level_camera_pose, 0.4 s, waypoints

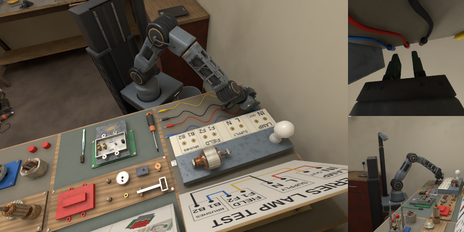R 323 599 485, 77 61 20, -25 -1 97, 28. Base. Camera 643, -6 82 57, 100 8 0
R581650371577561520475499597028 B500500500

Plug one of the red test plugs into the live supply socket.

R581650372577561520475499597020
